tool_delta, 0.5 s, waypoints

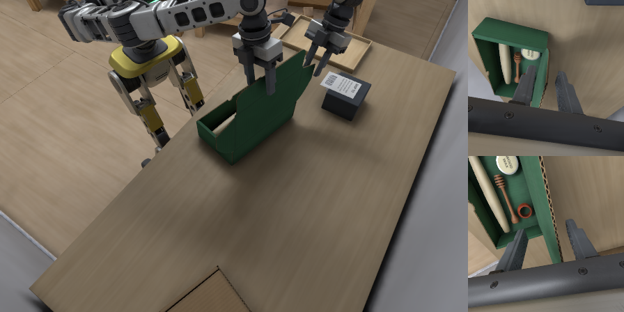R 64 537 552, 15 98 -15, 67 -21 -71, 56. L 226 614 695, -28 92 -27, 69 0 -73, 30. Base. Camera 1696, 0 84 54, 100 0 0

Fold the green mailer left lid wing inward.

R500499502501500500500 L499500502500500500500
